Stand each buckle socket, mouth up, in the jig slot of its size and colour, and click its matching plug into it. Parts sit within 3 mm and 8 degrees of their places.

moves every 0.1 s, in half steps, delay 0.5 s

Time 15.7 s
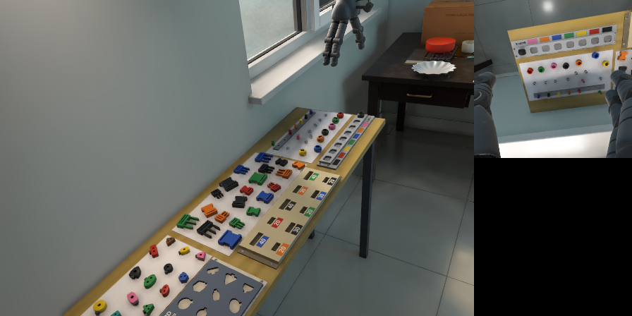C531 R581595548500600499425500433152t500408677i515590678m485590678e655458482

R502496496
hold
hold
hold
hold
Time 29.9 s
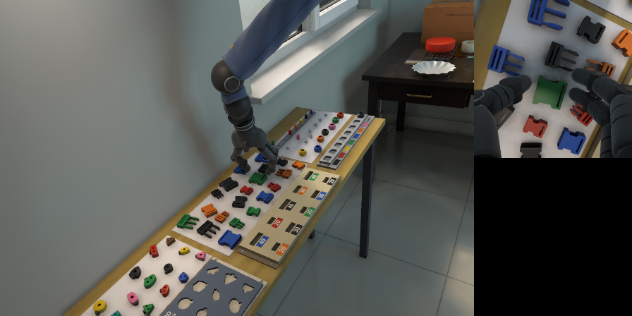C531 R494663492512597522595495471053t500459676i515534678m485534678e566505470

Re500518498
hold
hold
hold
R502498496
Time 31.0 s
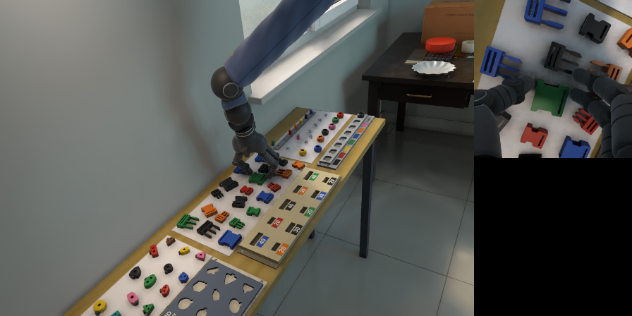C531 R495667493513596523595494470050t500463676i515535678m485535678e568514471

R502500498e506524500
hold
hold
hold
Rt500504500i500496500m500496500
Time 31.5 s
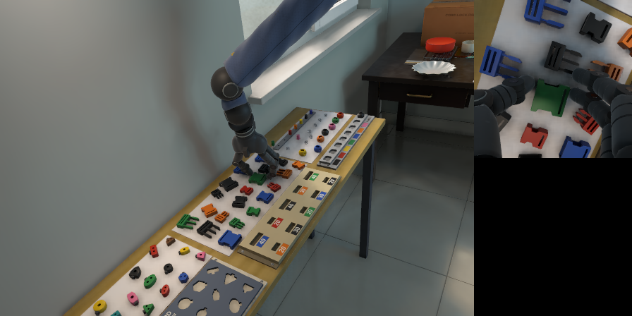C531 R495667493513596523595495470050t500463676i515535678m485535678e568515471

Rt500505500
Rt500505500i500496500m500496500
Rt500502500i500496500m500500501
Rt500500499i500496500m500501500
Rt500502499i500501500m500499500
Rt500505499i500499500m500497500
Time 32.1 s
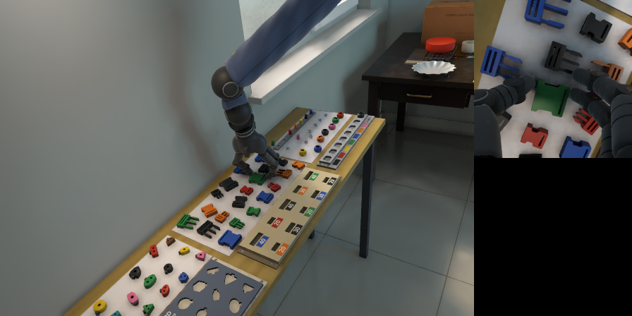C531 R494667493512596523595495470048t500464677i515535678m485535678e570516472

hold
Rm500497500
hold
hold
R502490496
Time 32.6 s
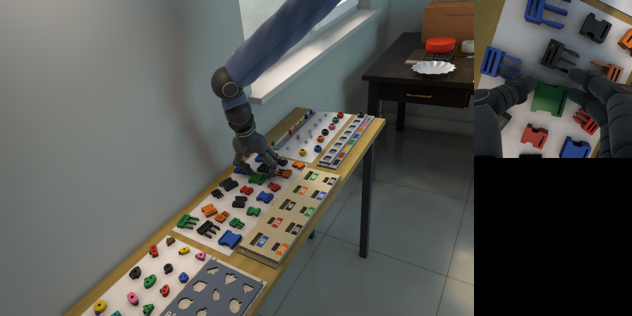C531 R495667493513596523595495470042t500466676i515529678m485533678e570517471

R502482496500502500500
R504472494498518502500m500495499
R506470490496536506500
R507478486494560508500
R509490482494582508500
R509498482492594506500
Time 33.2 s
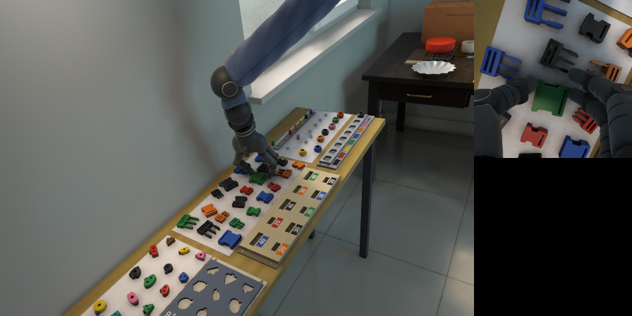C531 R495666493513596523595494469040t500468676i515529678m485533678e570516471

R509500482492598502500
R511506480494598498500e494544490
R511512478496598494500e487540486
R511514480498594490500e475520483
R511514482498584488500e469508483
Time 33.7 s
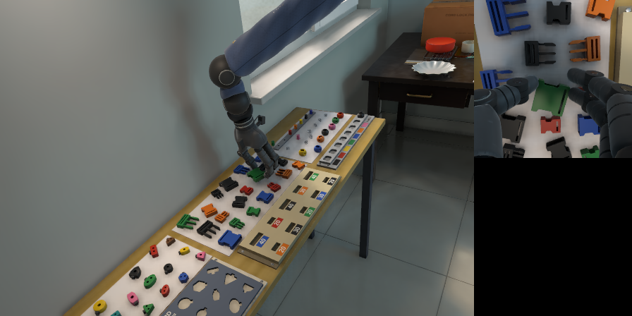C531 R496662489516598511567498426040t500468676i515529678m485533678e574518474

R505508486498562490500e469502485
R504506490498538494500e476504489
R502500496500518496500e482504489
hold
R502496496
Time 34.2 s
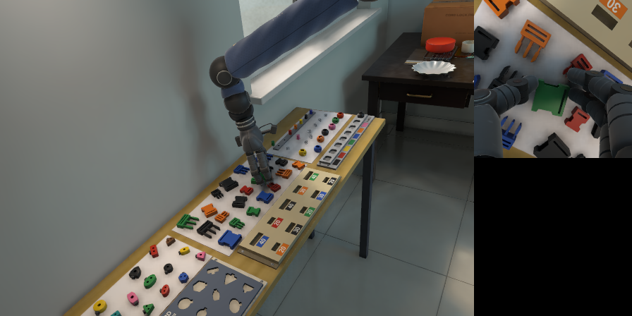C531 R500665484521597490483493402040t500468676i515529678m485533678e575527472

hold
Rm500496499
Rt500501500m500499500
R500494498t500499500i500501500m500501500
Rt500498500i500503500m500502500
R500492496t500496500i500504500m500503500
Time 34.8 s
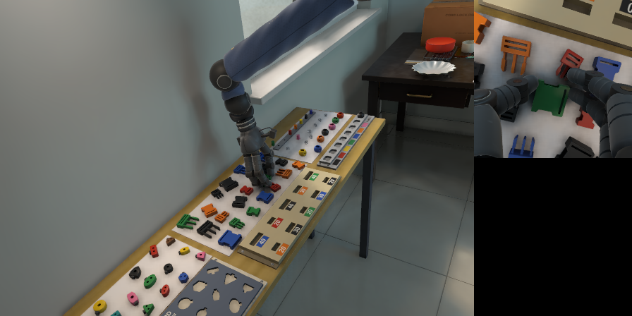C531 R500667483522596483458494409040t500468676i515529678m485533678e571526471

R502486498498508504500t500495500i500505500m500504500
R502476502496520506500i500506500m500502500
R504470506490538510500t500497500
R504470508485552515500t500501500i500501500m500498500
R506480512480562513500t500501500
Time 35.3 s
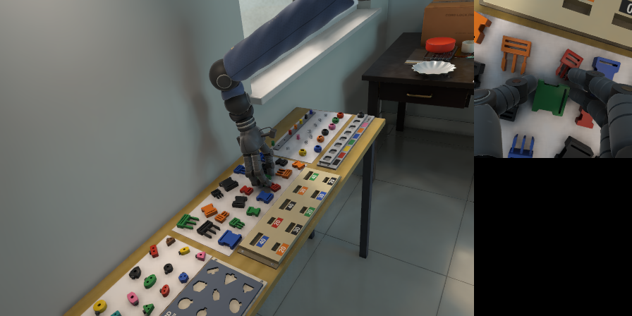C531 R500667483522596483459494409044t500466677i515530678m485535679e571525471

R504490510474566511500
R502496510470566509500
R502498510466564507500e564548504
R502502510462562505500e550552498
R502506510458562502500e538562491
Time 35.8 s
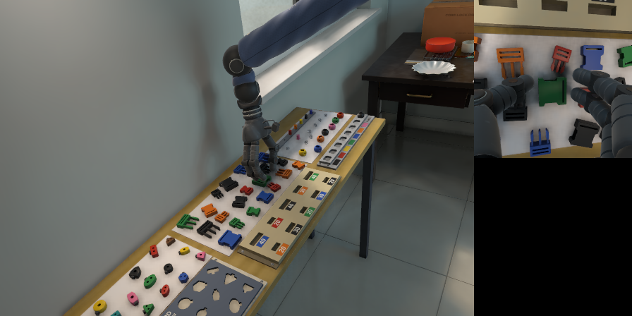C531 R500661484507596471433483427051t500462677i515536678m485537679e584526477

R502510510454558498500e517566483
R504514508452554498500e505566480
R502514506452550496500
R504512506454542494500
R502510502464530495500
